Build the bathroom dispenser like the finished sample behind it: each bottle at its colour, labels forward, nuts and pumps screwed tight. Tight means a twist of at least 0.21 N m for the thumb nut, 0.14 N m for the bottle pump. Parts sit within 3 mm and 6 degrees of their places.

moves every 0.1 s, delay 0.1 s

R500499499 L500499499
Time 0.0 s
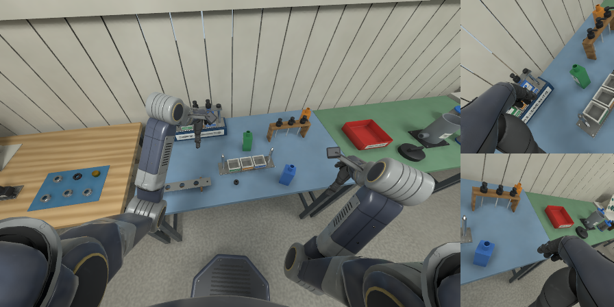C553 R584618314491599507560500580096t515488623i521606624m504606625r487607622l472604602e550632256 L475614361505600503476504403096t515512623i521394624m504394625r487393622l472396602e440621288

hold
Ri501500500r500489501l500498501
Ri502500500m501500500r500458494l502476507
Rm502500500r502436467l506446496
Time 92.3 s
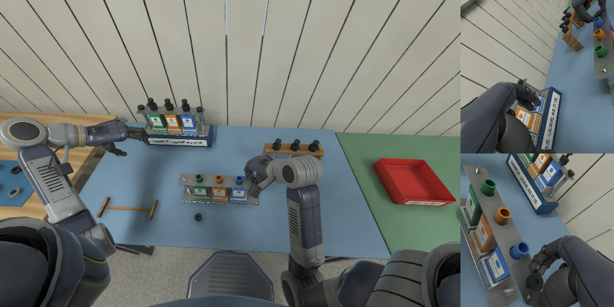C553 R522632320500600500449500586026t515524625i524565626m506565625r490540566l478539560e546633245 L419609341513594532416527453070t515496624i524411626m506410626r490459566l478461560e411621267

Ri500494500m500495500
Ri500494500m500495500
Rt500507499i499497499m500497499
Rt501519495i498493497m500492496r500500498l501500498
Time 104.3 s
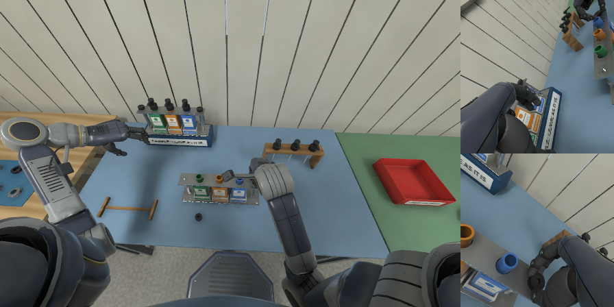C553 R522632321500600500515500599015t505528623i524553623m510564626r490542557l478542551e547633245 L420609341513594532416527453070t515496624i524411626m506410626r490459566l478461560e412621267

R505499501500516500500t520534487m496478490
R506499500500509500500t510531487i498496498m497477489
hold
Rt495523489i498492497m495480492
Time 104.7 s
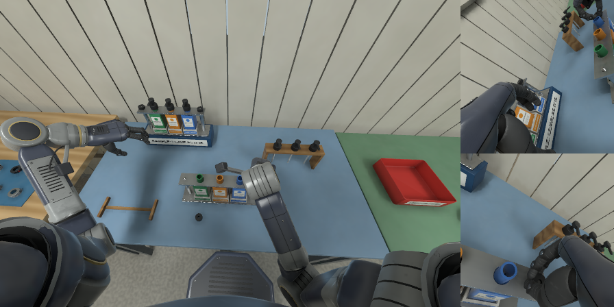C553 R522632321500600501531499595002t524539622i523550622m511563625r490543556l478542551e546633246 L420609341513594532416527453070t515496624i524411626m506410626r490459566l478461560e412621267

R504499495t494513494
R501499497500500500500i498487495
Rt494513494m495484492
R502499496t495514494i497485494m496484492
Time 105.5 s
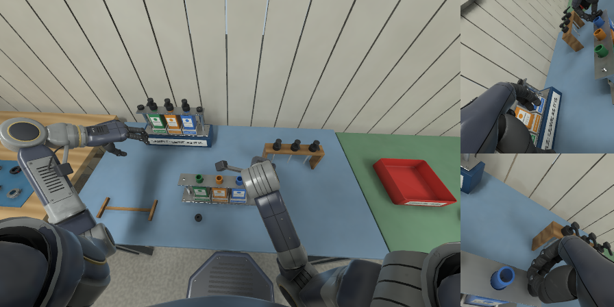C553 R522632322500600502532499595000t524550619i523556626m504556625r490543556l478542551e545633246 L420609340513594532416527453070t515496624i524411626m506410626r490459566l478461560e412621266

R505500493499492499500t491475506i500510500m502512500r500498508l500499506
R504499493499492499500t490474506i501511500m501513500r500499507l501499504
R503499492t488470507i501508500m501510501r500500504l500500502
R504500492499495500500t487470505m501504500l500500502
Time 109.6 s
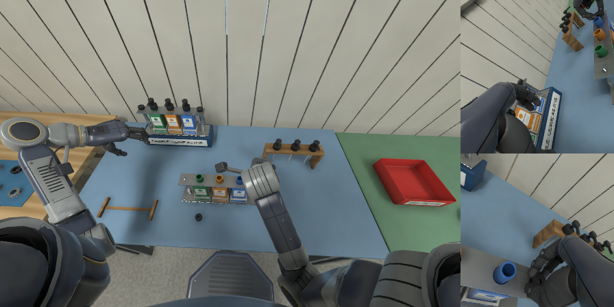C553 R522632321500600500531500595011t517531624i523553623m499562625r490543556l478541551e545633247 L420609341513594532416527454070t515496624i524411626m506410626r490459566l478461560e412621267

hold
hold
R501500499500500500500t502530488m504480490
hold
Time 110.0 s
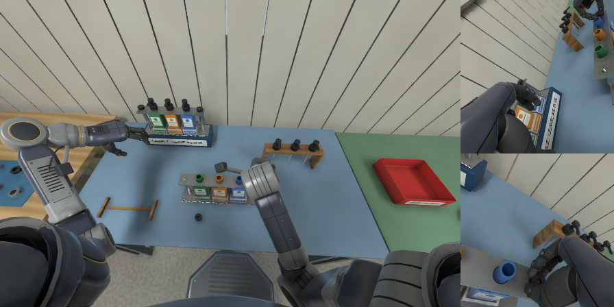C553 R522632321500600500531500595011t517531624i523553624m502563626r490543556l478541551e545633247 L420609341513594532416527453070t515496624i524411626m506410626r490459566l478461560e412621267

hold
Rt500529488i498492497m501479489
R501500499500499500500t500520493i499495498m501485494
R504499499500497500500t500505499i500499500m500496499
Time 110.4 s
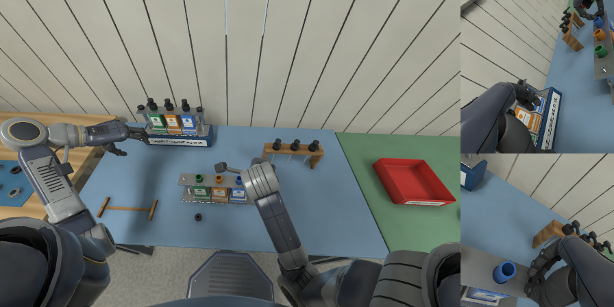C553 R522632321500600500530500595012t517531624i523554624m504563626r490543556l478541551e545633247 L419609341513594532416527453070t515496624i524411626m506410626r490459566l478461560e411621267

R506499500500495501500t500499500i500501500m500501500
R505500500500493501500t499498500i500502500m499502500
R504499499500493500500t499497500i500503500m500504500
R503498497t499496500i500508500m500505500r500500501l500500501
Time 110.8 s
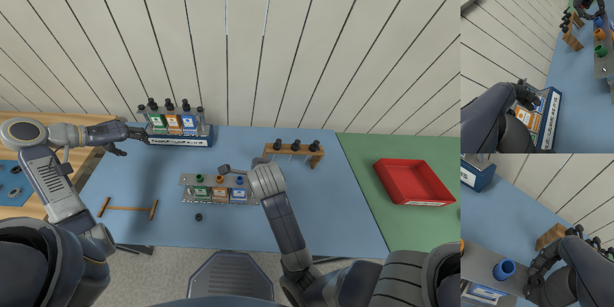C553 R523632321499600500522500598017t518528624i524555624m504565626r490543556l478541551e547633246 L420609341513594532416527453070t515496624i524411626m506410626r490459566l478461560e412621267

R501497496500493500500t498495499i501513500m501505499r500500503l500499503
R501498497500475500500t497497500i500514500m502502499r500499503l501497504
R501499499500459500500t498499500i499510500r500498507l501498505
R501500499501453500500i499502501r500499504l500499503
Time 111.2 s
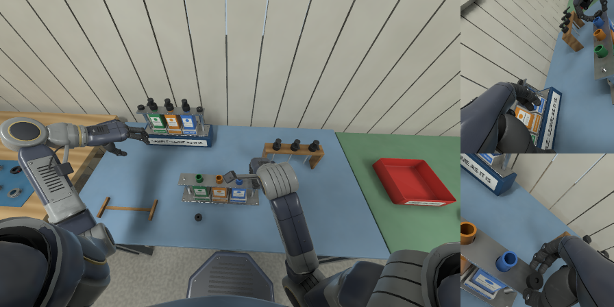C553 R522631320500600499495501600031t516523624i525570624m506570625r490542559l478539554e548633245 L419609341513594532416527454070t515496624i524411626m506410626r490459566l478461560e411621267

R501499499501458501500r500500504l500500502
R501500499501476501500r500500502l500500502
R500502499
Rr500500502l501500502
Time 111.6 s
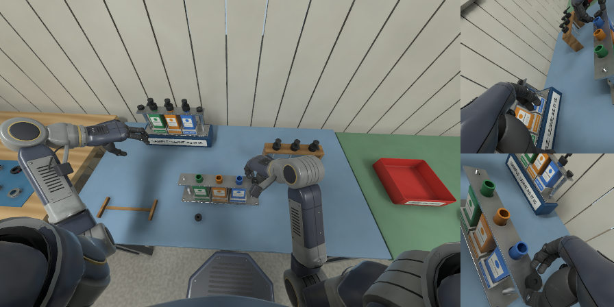C553 R522631320500600500449500586031t516524624i524570625m506569625r490541564l478539557e548633245 L419609341513594532416527453070t515496624i524411626m506410626r490459566l478461560e411621266

Rr500500502
Rr500499501l500500502
Rr500499501l500500501
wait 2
R502499499
hold
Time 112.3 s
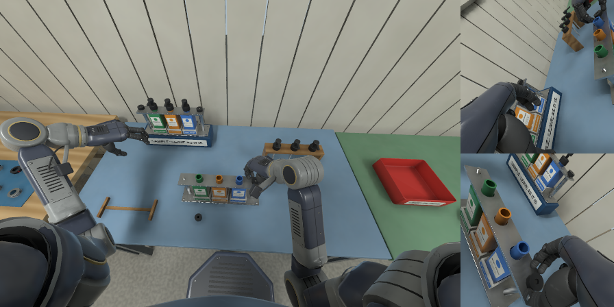C553 R522632320500600500449500586031t516524624i524570625m506569625r490540566l479539560e549633245 L419609341513594532416527453070t515496624i524411626m506410626r490459566l478461560e411621267

hold
Rt499501500i500498500m500499500
Rt499504500i500495500m500495500
Rt500504500i500495500
Rt500499500i500495500m500495500
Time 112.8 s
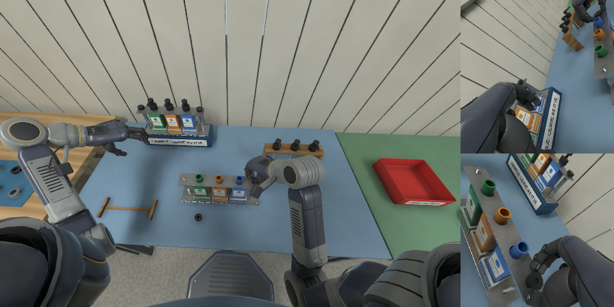C553 R522632320500600500449500586027t515525624i524567625m506567625r490540566l479539560e549633245 L419609341513594532416527453070t515496624i524411626m506410626r490459566l478461560e411621267

Rt500499500i500495500m500495500
Ri500495500m500495500
Ri500495500m500499500
R501500499t500503500i500498500m500499500
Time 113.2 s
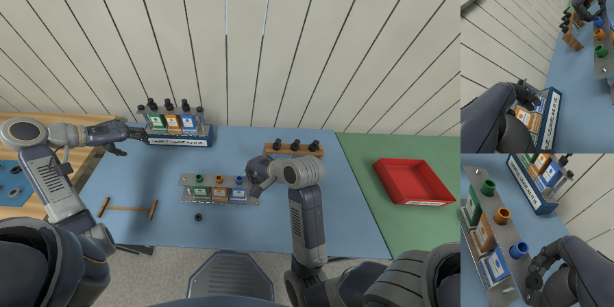C553 R522632320500600500449500586023t515524625i524560626m506562626r490540566l479539560e549633245 L419609341513594532416527453070t515496624i524411626m506410626r490459566l478461560e411621267

Rt501516497i499494498m500493497r500500498l500501499
Rt502525493i498490496m499488495r500500497l501500497
hold
R501500500500508500500t501524493i498488496m499487495r500500497l501500497
R501500500500519500500r500500497l501500497
R502499500500524500500t502526491i498488496m500486494
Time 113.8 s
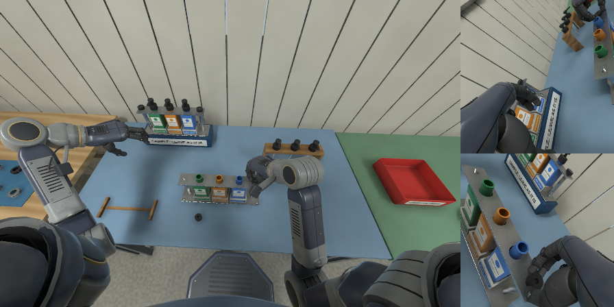C553 R522632320500600500453500588018t515527624i524559625m505561625r491540563l479539557e549634245 L419609341513594532416527453070t515496624i524411626m506410626r490459566l478461560e411621267

R502500501500526500500t505529489i498488495m500484493r500500497l500500498
R503500501500526500500t507532487i497487494m499482491l500500498
R504500501500526500500t510533487r499500497
R504500501500525500500i497490495m499481490r499501498l500501498
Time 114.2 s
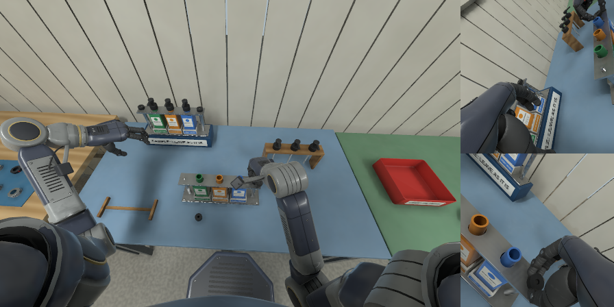C553 R522632321499600500493500600016t508527624i523555624m506562626r491540559l479539553e549634244 L420609341513594532416527453070t515496624i524411626m506410626r490459566l478461560e412621267

R505499501500523499500t514533487i498491496m500480490
R505499500500521499500
R505499500500519500500t517533487r500501499l500501499
R505499500500513500500
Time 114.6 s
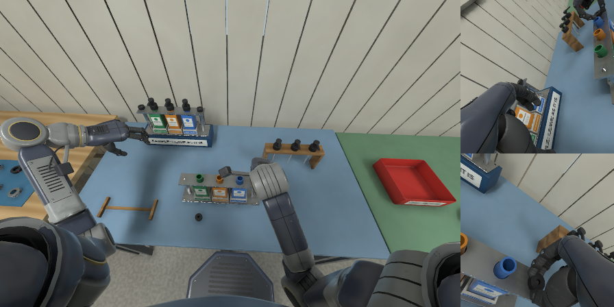C553 R523632321500600500525500597015t506528623i523554624m504562626r490541558l479540552e547633247 L420609341513594532416527453070t515496624i524411626m506410626r490459566l478461560e412621267

R504499500500506500500t519532487i497490496r500501499l500501499
hold
hold
R505500500t513522494i498493497m502486494
Rt503505499i500498499m501497499
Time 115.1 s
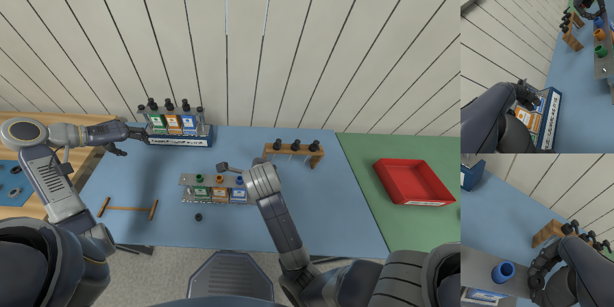C553 R523632321500600501532500595015t506528623i523554624m503562626r490542557l478541551e546633247 L420609341513594532416527453070t515496624i524411626m506410626r490459566l478461560e412621267

Rt500499500i500501500m500501500
R504499500t500498500i500503500m499502500
R504489499t501498500i500504500m499503500
R503477499t502497500i500507500m499505500r500500501l500499501
R502466499t506489500i501515500m501513499r500499504l500499504
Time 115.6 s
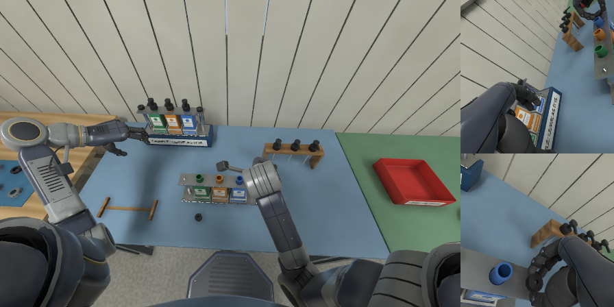C553 R523630321500600500533500594022t506525624i524559625m503564626r490542557l478541551e545633248 L420609341513594532416527453070t515496624i524411626m506410626r490459566l478461560e411621267

R500461499t506483500i500525501m502520499l500499503e469489527
R500466500t506482501i499525501m503520500r500499507l501499506e461486518
R500475499m502513500e461486506
R501487498t502494500r500500504l501499504e476491501
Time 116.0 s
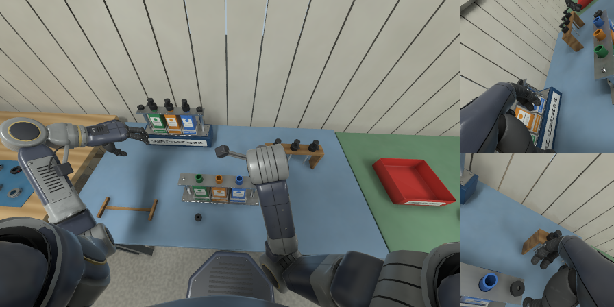C553 R523614321500600500533500594063t513507624i524585626m505586626r490540563l478540556e528627258 L419609341513594532416527453070t515496624i524411626m506410626r490459566l478461560e411621266

Ri500502500m501502500r500500502l500500502
Rt501500500
R501500499r500500501l500500501
B499499500
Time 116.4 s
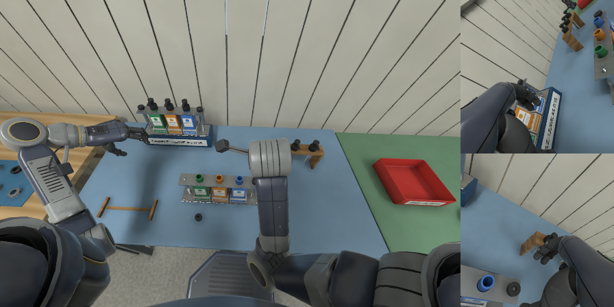C553 R523612321500600500533500594070t514504624i524589625m506589626r490540566l479539559e526626258 L419609341513594532416527453070t515496624i524411626m506410626r490459566l478461560e411621267

B492495500
B480488500
B467480499
B459475499
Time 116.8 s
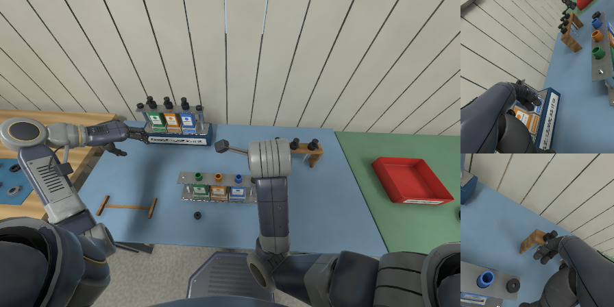C553 R524612320500600499533500594070t515504624i524589625m506590626r490540566l479539560e529626253 L420610340513594531416527453070t515496624i524411626m506410626r490459566l478461560e414621262

B457473500
B462476500
B472482500
B485491500
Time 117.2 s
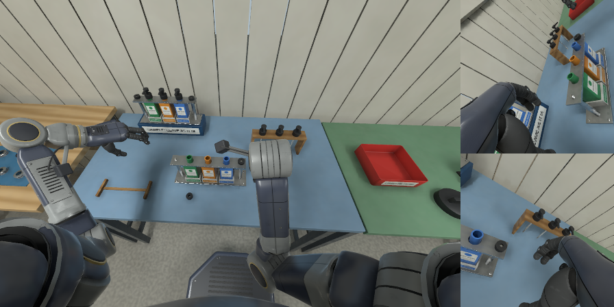C553 R523611322500600501533499594070t515504624i524589625m506589626r490540566l479539560e525626259 L419608341512594532416527454070t515496624i524411626m506410626r490459566l478461560e411621268

hold
hold
hold
hold
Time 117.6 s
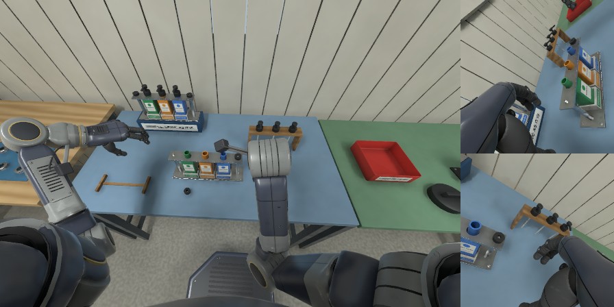C553 R523612321500600500533500594070t515504624i524589625m506589626r490540566l479539560e526626258 L420610341513594531416527453070t515496624i524411626m506410626r490459566l478461560e412621266

hold
R508496499505497501500 L509502502500495501500t500495500i500503500m500505500
R513494503509494501500 L514508511500490502500
R518493505512492501500 L520511516500486503500i500503500
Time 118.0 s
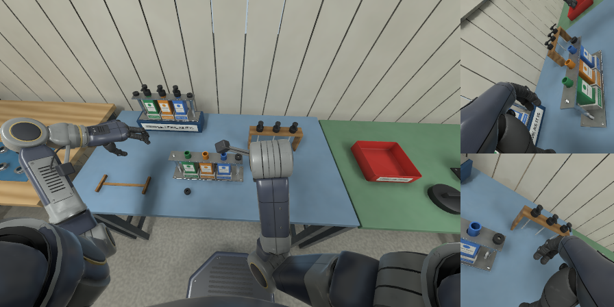C553 R524611322499600503531497595070t515504624i524589625m506589626r490540566l479539560e527627258 L421610342511594532417527451069t515495624i524411626m506411626r490459566l478461560e413621267

R522492506514489501500 L523511516500483503500t500499500i500499500m500501500
R524491506513487500500 L524510513500481501500t500493500i500503500m500504499r500500499l501500499
R524491506512486499500 L523508510500481499500t500499500i500502500m500501500r500501500l501500500
R523493506510484497500 L521507508499481498500t500495500m500503500
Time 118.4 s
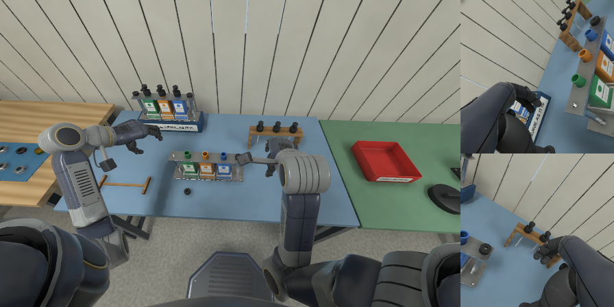C553 R534607325496597523513477597070t515504624i524589625m506590626r490540566l479539560e538631252 L430616349499595532434524429058t515489624i524414626m506417625r490459566l479461559e423627263

R522495507507483495500 L519506506499482497500t500503500m500498501
R521496507504483494500 L518504502499483496500m500499500
R520497507502483493500 L517503499498483494500t500503500
R519498507502483493500 L516502495499482493500
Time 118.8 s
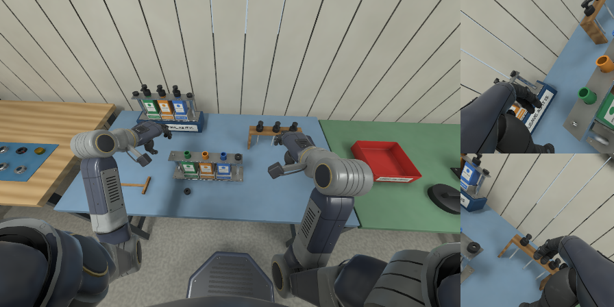C553 R542605329496595531489469595070t515504624i524589625m506589626r490540566l479539560e540632253 L437618351496595530454525415059t515490625i524415626m506416626r490460566l479461559e429630262

R519499507502483493500 L516502491499482494500
R521500507501483493500 L516502486499483494500
R523502507501482494500 L515502482500483493500
R524505508502482496500 L515503477501483493500
